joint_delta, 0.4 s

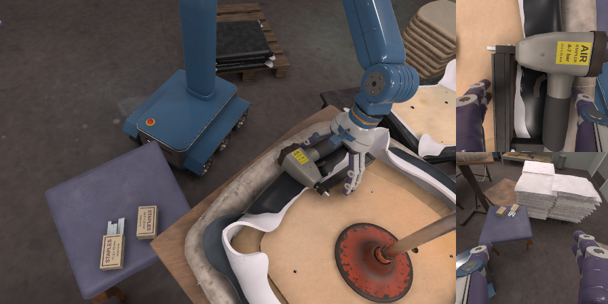R joints 137 45 100 42 -31 -42, 603 -295 946, 48 61 -63, 83 -55 11, 126, tips 0 -75 146, 12 74 147, -12 74 147. L joints 139 74 49 -38 -62 18, 430 743 899, 22 -7 -97, -40 -92 -3, 126, tips 0 75 145, 12 -74 147, -12 -74 147. Torso joints 721. Camera 872 695 1479, -49 -24 -84, -52 85 6

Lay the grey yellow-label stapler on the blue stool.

R500500501501500499500 L522511513471507516497t500495500i500505500m500505500
